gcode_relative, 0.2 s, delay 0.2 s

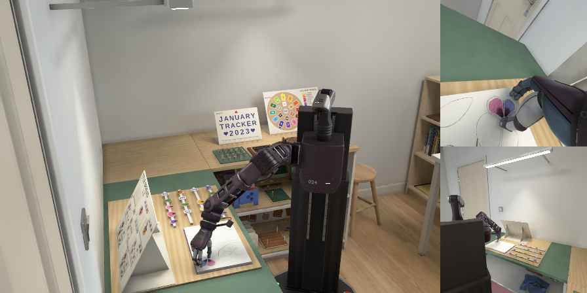R 515 -404 833, 4 4 -100, 93 -36 2, 44, tips 12 11 105, 20 67 106, 5 67 105, -8 34 54, -18 34 48. Base. Camera 1697 -6 1819, -89 -24 -39, -25 97 -3

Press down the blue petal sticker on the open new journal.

G91 G1 X-12.1 Y3.0 Z3.4 A1.4 B3.6 C0.0 S43.6
